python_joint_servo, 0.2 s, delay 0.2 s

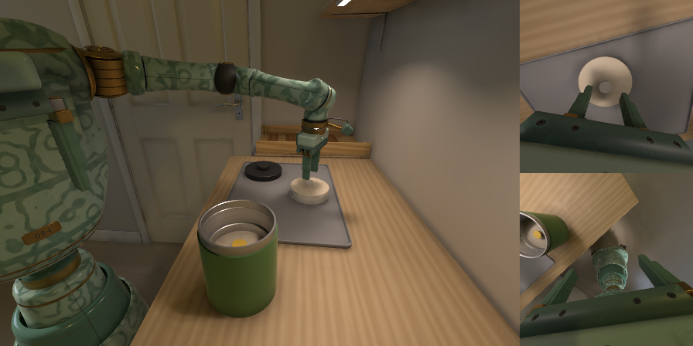R joints 123 19 -99 98 -99 105 -137, 436 -44 277, 0 0 -100, 0 -100 0, 110. L joints 85 67 -84 69 118 -99 32, 497 535 85, 0 -1 -100, 0 -100 1, 50. Torso joints 332. Camera 724 -60 392, -51 74 -45, 83 56 -2
right.servo_j([2.140, 0.337, -1.721, 1.710, -1.736, 1.839, -2.393])
right.gripper.move(0.110)
left.servo_j([1.475, 1.172, -1.473, 1.211, 2.066, -1.730, 0.565])
left.gripper.move(0.050)
torso.move(0.332)

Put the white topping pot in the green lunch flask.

left.servo_j([1.470, 1.171, -1.472, 1.203, 2.058, -1.720, 0.556])
